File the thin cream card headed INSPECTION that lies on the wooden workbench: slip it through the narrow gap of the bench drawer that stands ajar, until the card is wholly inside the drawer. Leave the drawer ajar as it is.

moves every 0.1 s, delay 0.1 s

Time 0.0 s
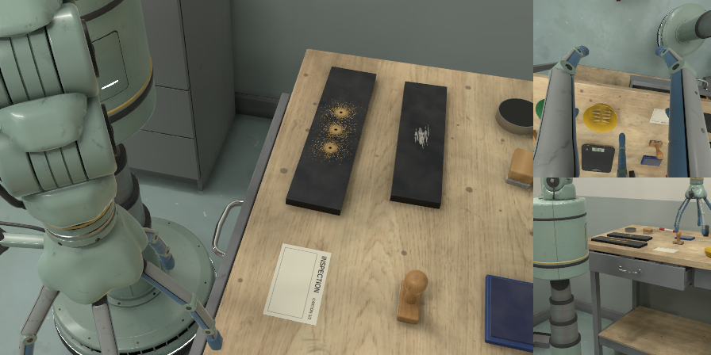C547 R461649334500600500586500551182t500400692i595469692m559581692r441581692l405469692e445550379

hold
Ri504499499l496499499
Ri515495493l485495493
Ri527491486l473491486
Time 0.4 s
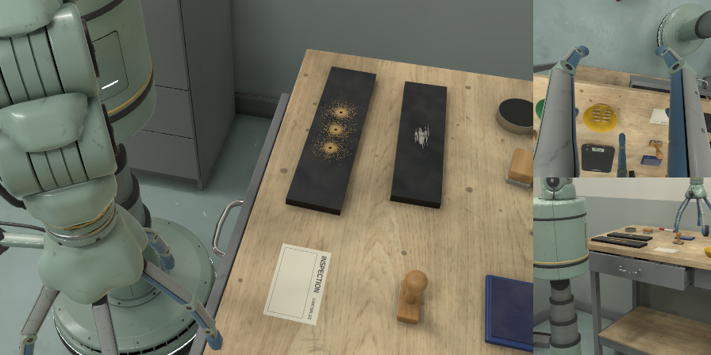C547 R461648334500600500586500551182t500400692i598468691m559581692r441581692l402468691e445550379

Ri530490483l470490483
Ri525492483l475492483
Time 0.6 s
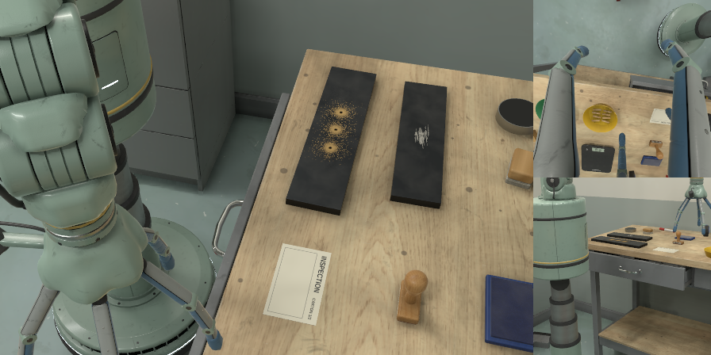C547 R461648334500600500586500551182t500400691i617462681m559581692r441581692l383462681e445550379

Ri515495488l485495488
Ri506498495l494498495
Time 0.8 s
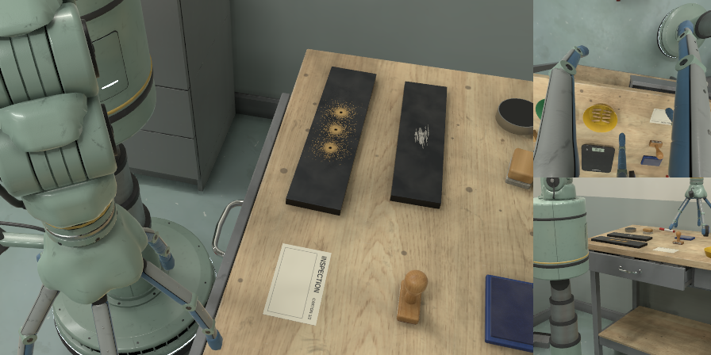C547 R461648334500600500586500551182t500400691i633457671m559581692r441581692l367457671e445550379

Ri505498495l495498495
hold
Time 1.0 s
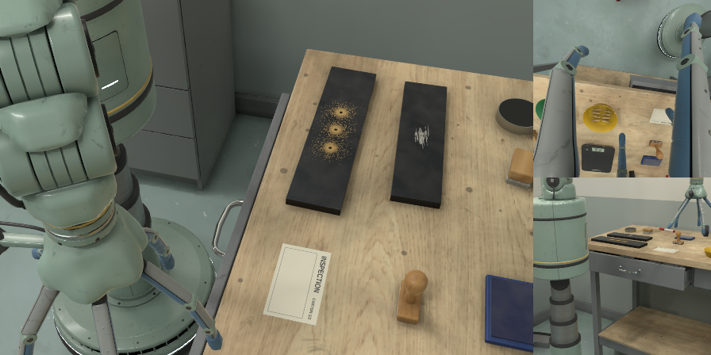C547 R461648334500600500586500551182t500400692i636456667m559581692r441581692l364456667e445550379

R506501502499501500500t500506500m497495500r503495500
R516502505498504499500t500512500m493491500r507491500
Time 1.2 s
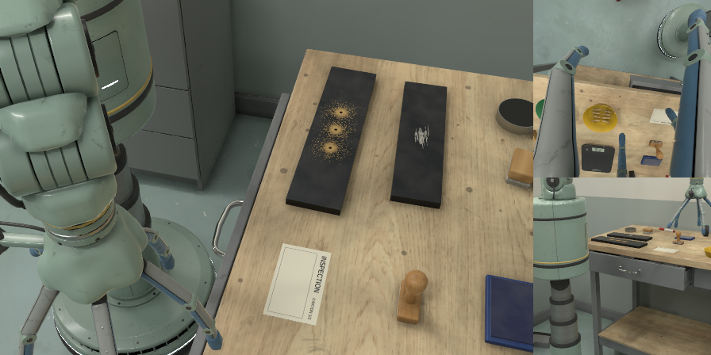C547 R461649334500600500586500551182t500400692i638455666m559581692r441581692l362455666e445549380

R530503509497507498500t500511500m493491500r507491500
R542505512496510498500t500508500m494491500r506491500
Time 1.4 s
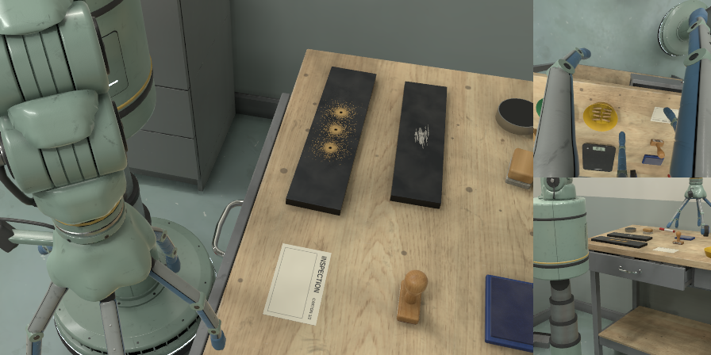C547 R465649335501600498588500548168t500410692i638455666m553573692r447573692l362455666e449549382

R549506514495512497500t500506500m494491500r506491500
R552509516494513497500t500505500m494491500r506491500
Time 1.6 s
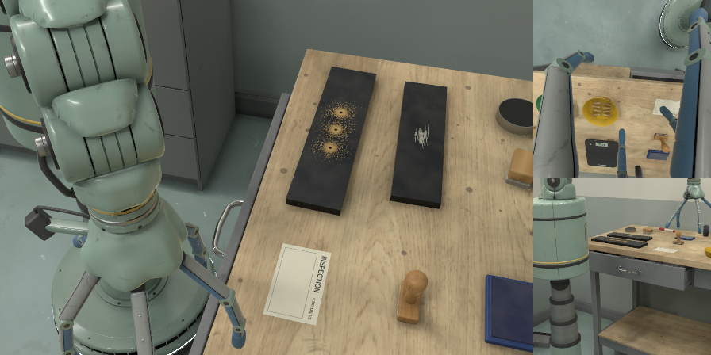C547 R475650338502600495591500541156t500414692i638455666m549568692r451568692l362455666e455548385

R551511516493514497500t500506500m494491500r506491500
R550513515492515496500t500507500m494491500r506491500
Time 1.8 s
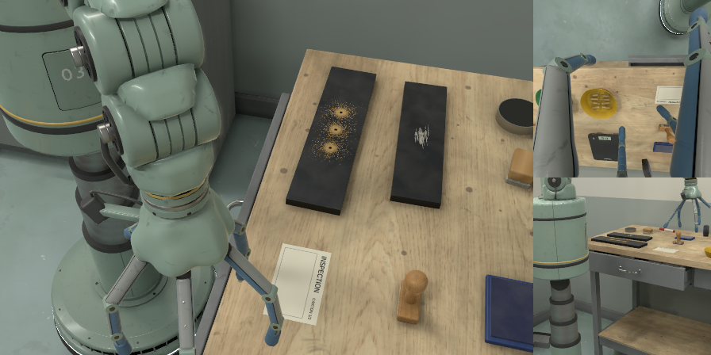C547 R487652341503599490595500531144t500418692i638455665m545562692r455562692l362455666e463549390

R546515514492516496500t500508500m494491500r506491500
R542518513492517496500t500508500m493491500r507491500
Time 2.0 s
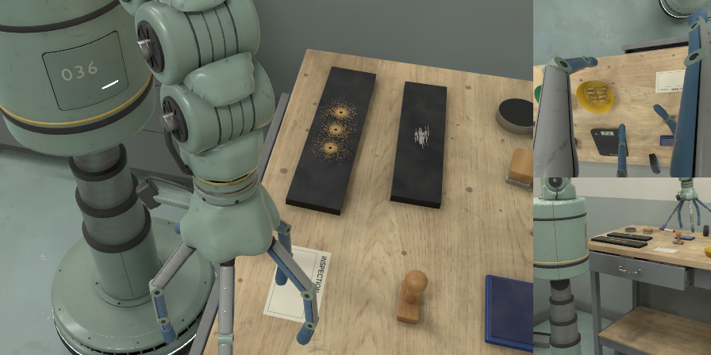C547 R497655343504599483598499520131t500423692i638455665m541556692r459556692l362455666e470551394

R537520512493517495500t500509500m493491500r507491500
R533521511492516495500t500509500m493491500r507491500
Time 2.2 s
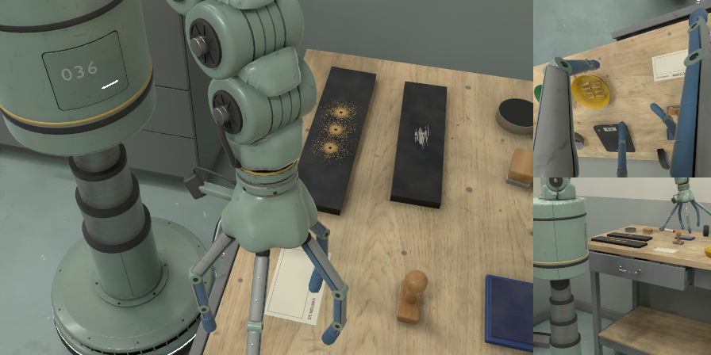C547 R504658345504598479599498510121t500427692i638455665m538552692r462552692l362455666e474553396

R525522509492516496500t500509500m493491500r507491500
R520522507492515496500t500509500m493490500r507490500
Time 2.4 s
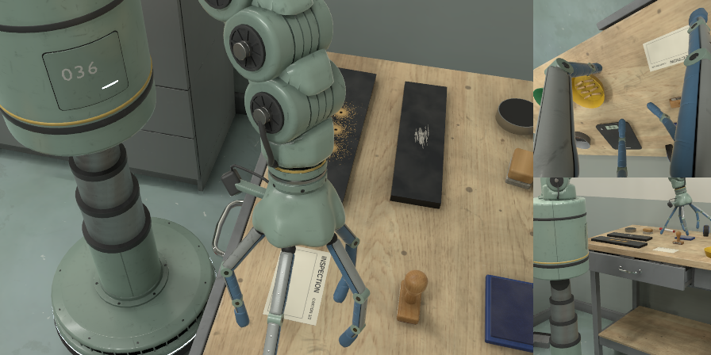C547 R513664348504596472600494495104t500435692i638455665m532544692r468544692l362455666e482559402

R513522505494513496500t500509500m493490500r507490500
R509521504495510497500t500509500m493490500r507490500
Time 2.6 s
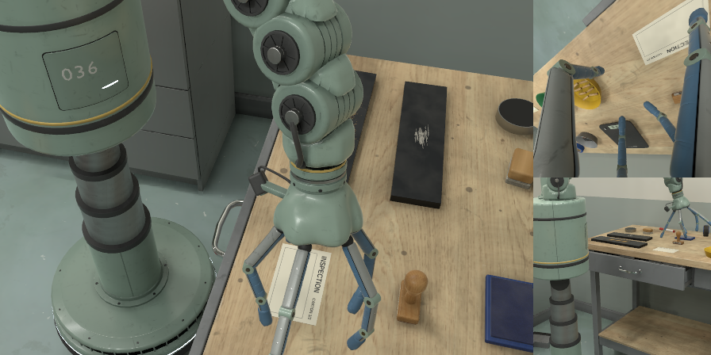C547 R516667348503594467599492487093t500440692i638455665m529540692r471540692l362455666e484561403

R506517502497506498500t500511500m493490500r507490500
R503514500t500512500m493490500r507490500
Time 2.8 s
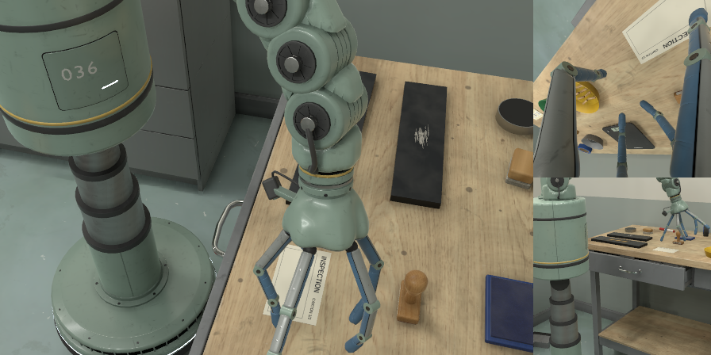C547 R518673349502593464597489478075t500448692i638455665m523532692r477532692l362455666e487567405

R500509499t500512500m492490500r508490500
Rt500512500m492490500r508490500
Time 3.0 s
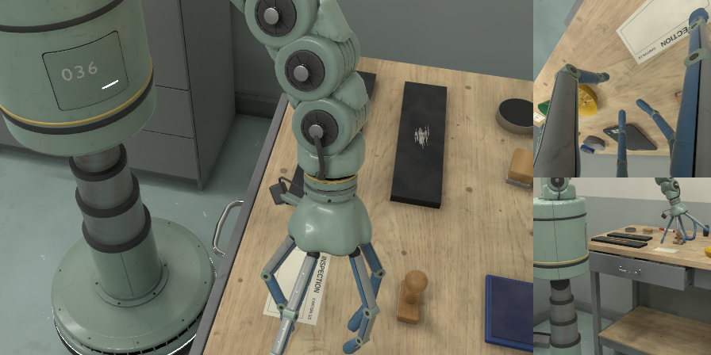C547 R519675349502593463597489477059t500456692i638455665m518525692r482525692l362455666e487569405

Rt500513500m496495500r504495500
Rt500513500m497495500r503495500
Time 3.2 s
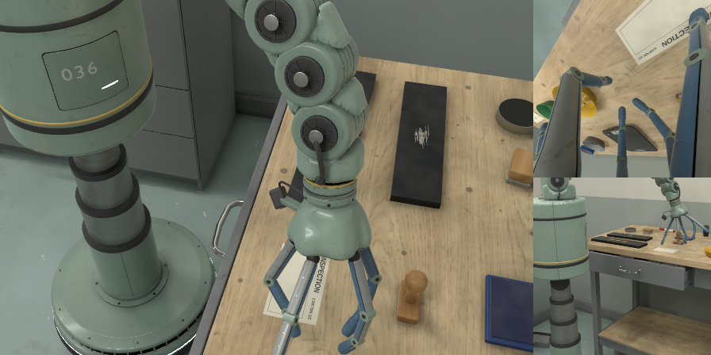C547 R519676349503593463597488478042t500464692i638455665m514519692r486519692l362455666e487569405

Rt500513500
R500501501t500505498i499500501m496494498r504494498l501500501
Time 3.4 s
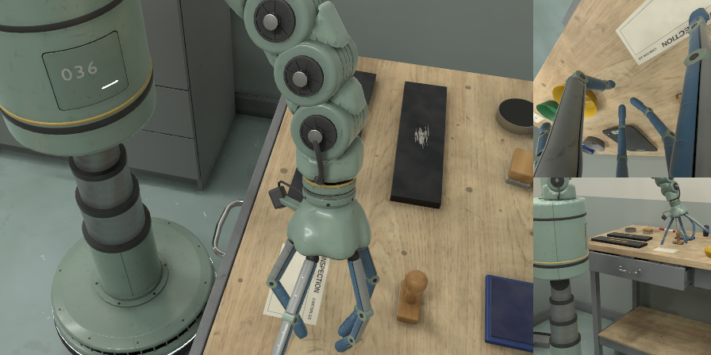C547 R519676349503593463597488478033t500473692i638455665m512517692r488517692l362455666e487569405

Rt500502500i500500499m500499500r500499500l500500499
R499502500t500502499i500500499m499499499r501499499l500500499
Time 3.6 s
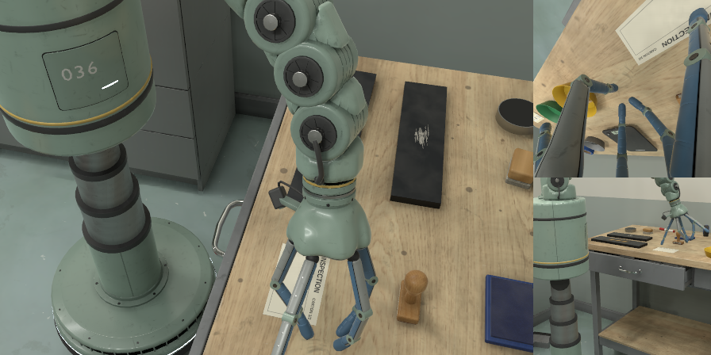C547 R519676349503593463597488478025t500477691i638455666m510514691r490514691l362455666e487569405

R498503500t500513496i496501504m495493497r505493497l504501504
R497505500t500521492i494502505m490486493r510486493l506502505
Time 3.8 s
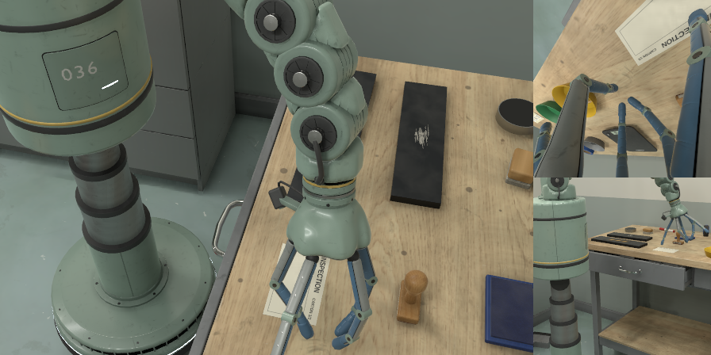C547 R518677349503593463597488478024t500479691i638455665m510514691r490514691l362455665e487569405

R498505500t500497501i501500500m502502501r498502501l499500500
R498506500t500490505m506509504r494509504
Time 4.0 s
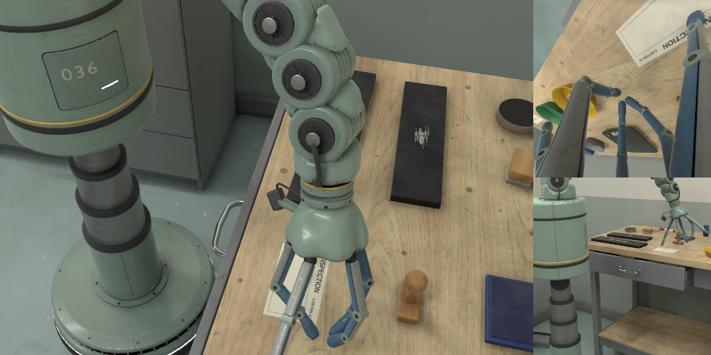C547 R518678349503593463597488478002t500494685i633457670m504506687r496506687l367457670e486570405

R499506500
R499506500
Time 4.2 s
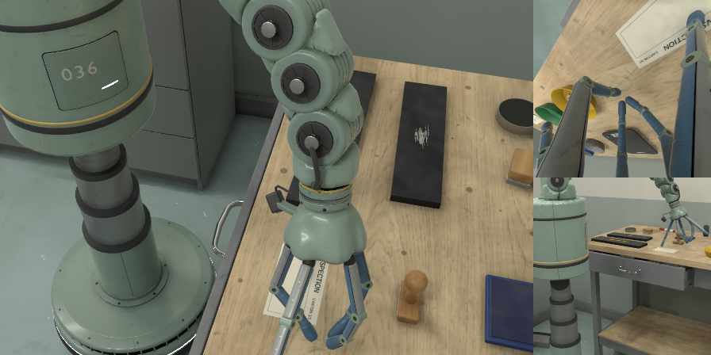C547 R517679349503593463597488478023t500481691i638455666m510514691r490514691l362455666e486571404

R500505500
R500504500
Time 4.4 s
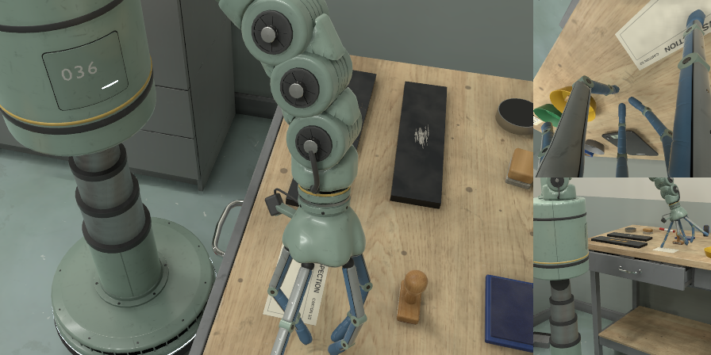C547 R517680349503593463597489478026t500481691i637455667m511515692r489515692l363455667e486572404

R500504500
R500504500
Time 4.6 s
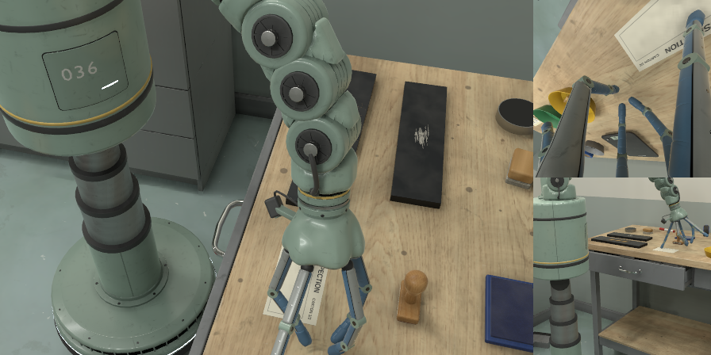C547 R517681349503593463597488478026t500481691i637455667m511515692r489515692l363455667e486573404

R500505500
R500500500i498501501
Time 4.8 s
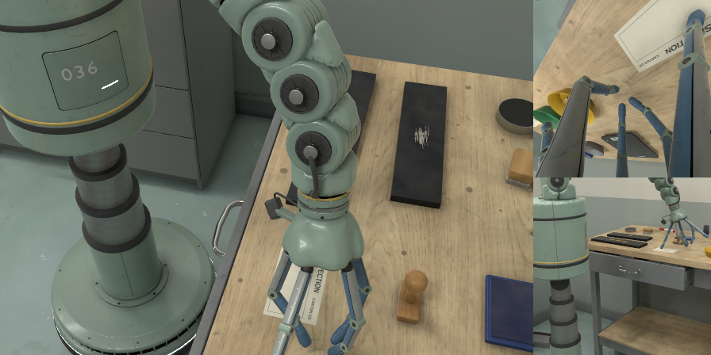C547 R517682349503593464597489478026t500481691i638455666m511515692r489515692l363455667e486574404

hold
Ri502499497
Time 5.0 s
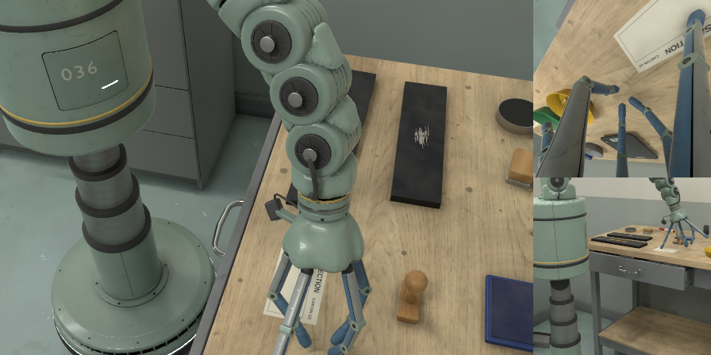C547 R517682349503593464597489477026t500481692i635456669m511515692r489515692l363455667e486573404

hold
Ri506498493
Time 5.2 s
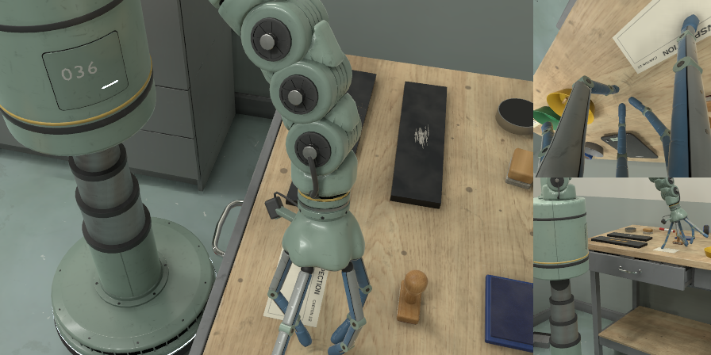C547 R517681349503593464597489478026t500481692i634457670m511515692r489515692l363455667e486573404

Ri506498493
Ri507498492
R500502499i507498492
R499504500i507498492
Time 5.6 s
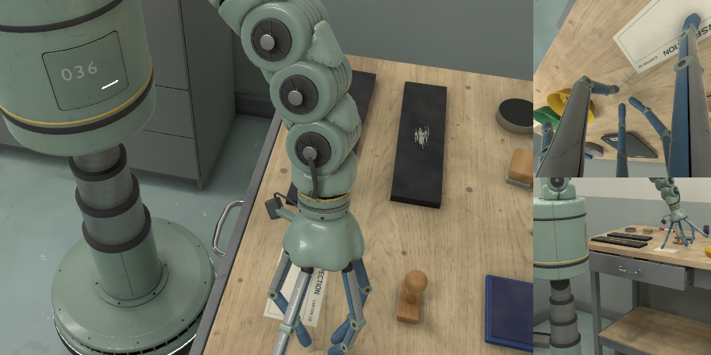C547 R517682349503593464597489478026t500481691i635456669m511515692r489515692l363455667e486573404

R494504502i508498491
R487503503i508497490
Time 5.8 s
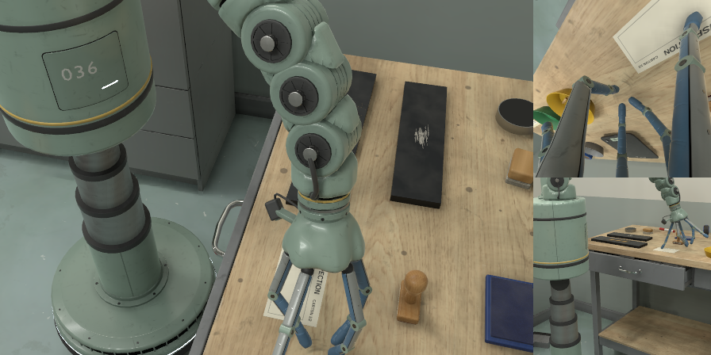C547 R517682349503593464597488478026t500481691i636456668m511515692r489515692l363455667e486573403

R479502505i509497489
R474501506i504499494
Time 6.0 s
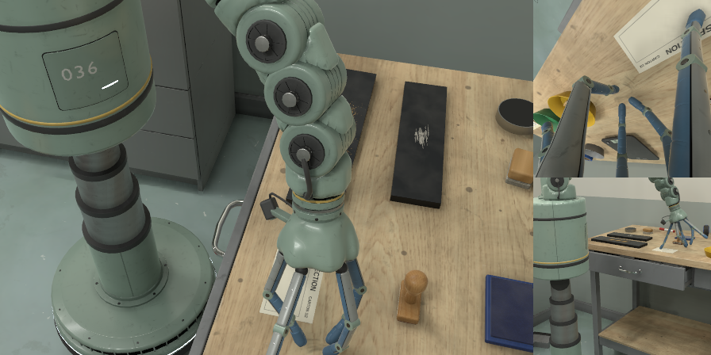C547 R514682350503593464597488477026t500481691i639455665m511515692r489516692l363455667e485571404

R470501508i505498493
R471500506i506498492
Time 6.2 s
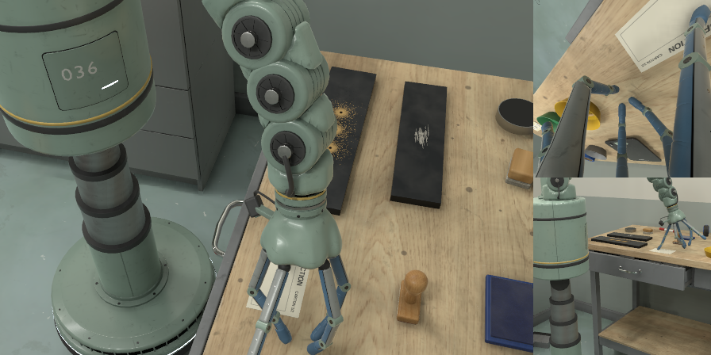C547 R508682352503593464597488477026t500481691i640454663m511516692r489516692l363456667e482568405

R473501506i506498492
R475501506i506498492
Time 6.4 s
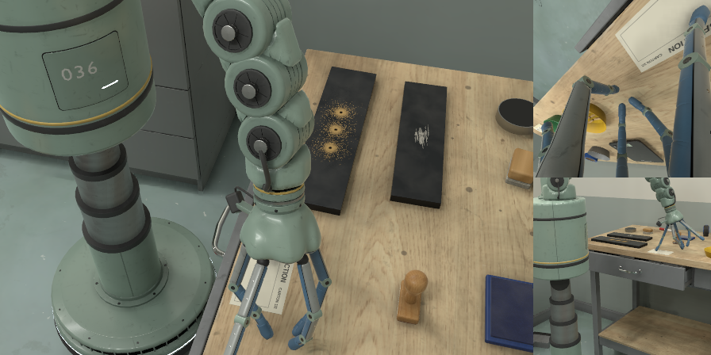C547 R502683353503593464597488477026t500481691i641454662m511516692r489516692l363456667e480566406

R483500504i506498492
R489501502i506498492
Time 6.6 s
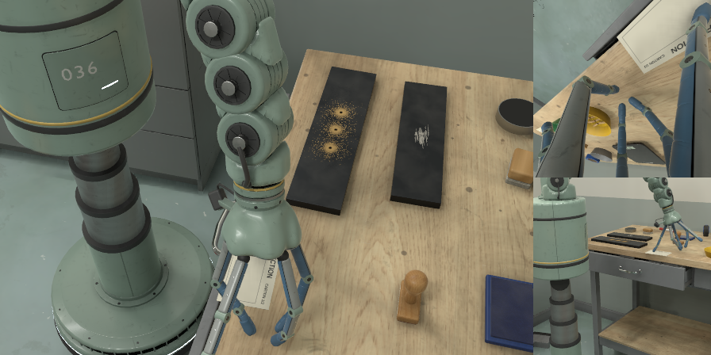C547 R497682355503593464597488477026t500481691i642454662m511516692r489516692l363455667e479564406

R495501500i506498492
Ri506498492
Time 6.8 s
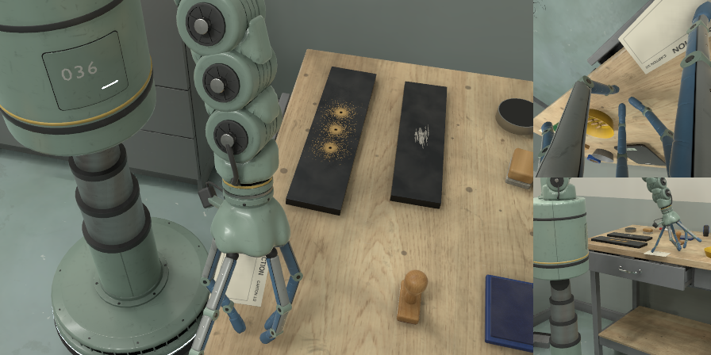C547 R495682355503593464597488477026t500481691i643453660m511516692r489516692l363456667e479564406

Ri505498492
R500500500i505498492
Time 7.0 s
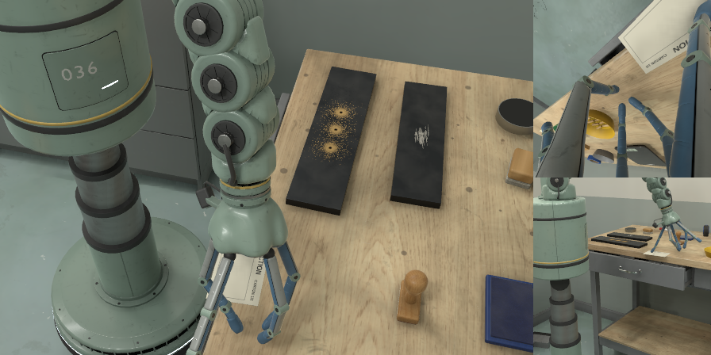C547 R495683355503593464597488477026t500481691i644453660m511516692r489516692l363456667e479564406

R500499500i505498493
R500496500499500500500i505498493
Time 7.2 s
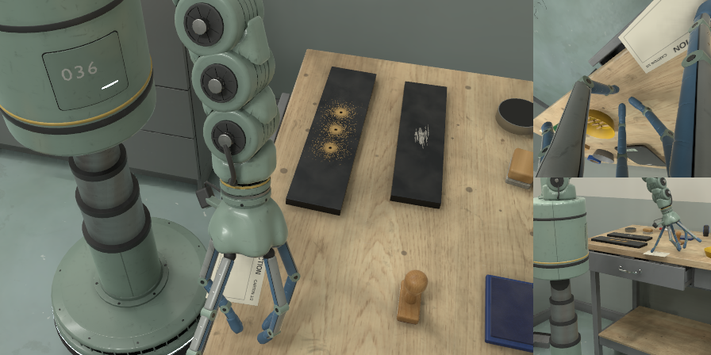C547 R495682355503593464597488478026t500481691i644453660m511516692r489516692l363456667e479564406

R500493500i505498493
R499489500500500498500i498501501
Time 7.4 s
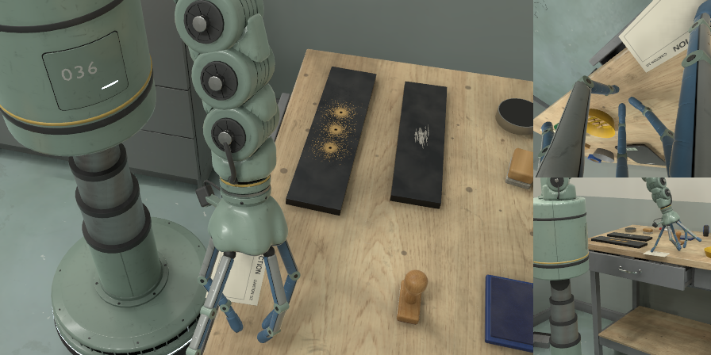C547 R495681355503593463597488478026t500481691i644453660m511516692r489516692l363456667e479563407

R497487500500499495500i496501505
R494486503501498490500i496501504
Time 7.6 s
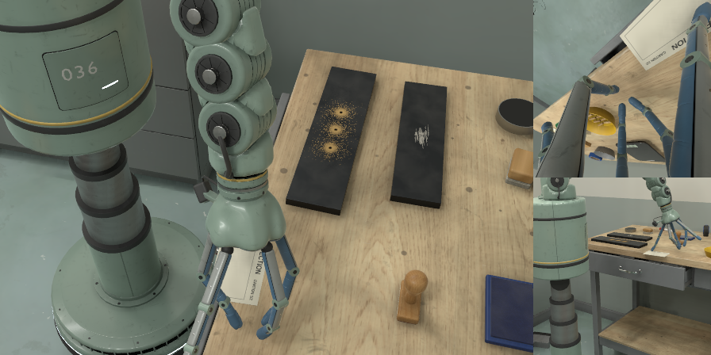C547 R494678355506593463596485478026t500481691i639455665m511516692r489516692l363456667e477560407

R490488507502497485500
R484493515503496483500
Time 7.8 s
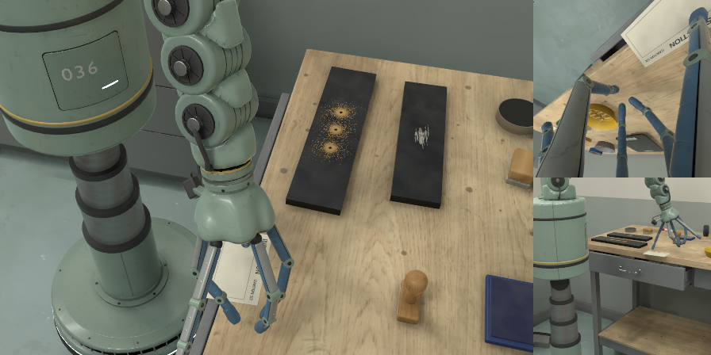C547 R493675356517592464595475480026t500481691i638455665m511516692r489516692l363456667e470555404

R480497522503496482500
R477504529504496481500
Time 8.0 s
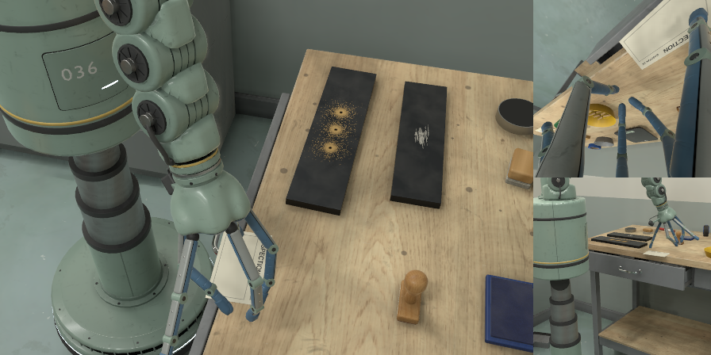C547 R489674361529589466591463482026t500481691i638455665m511516692r489516692l363456667e458554401

R474509532504495481500
R473512534504495480500
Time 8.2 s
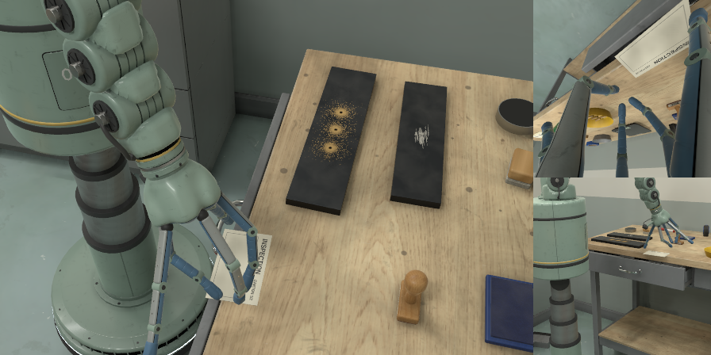C547 R485676368541585468586452483026t500481691i638455665m511516692r489516692l363456667e444557397

R474515535504495480500
R476520534504495480500
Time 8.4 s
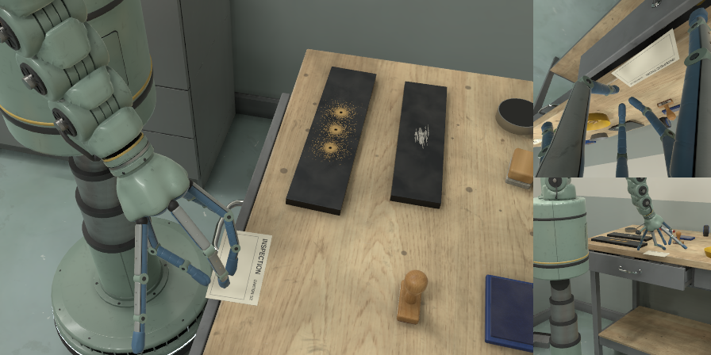C547 R480678375554579472579441485026t500481691i638455665m511516692r489516692l363456667e428565394

R480523530503495480500
R487523525503496480500
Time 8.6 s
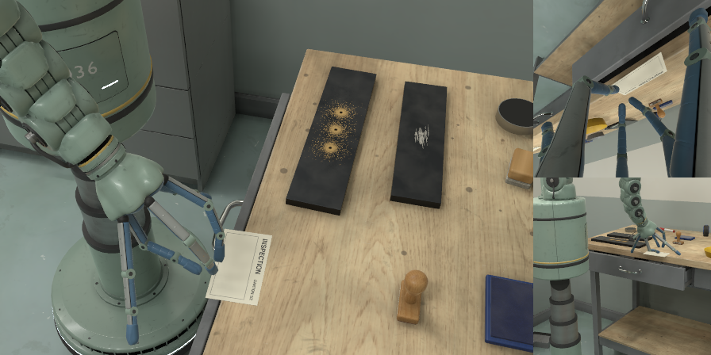C547 R476683382565572475571431486026t500481691i638455665m511516692r489516692l363456667e413576391

R495522520503496481500
R506519512502497487500
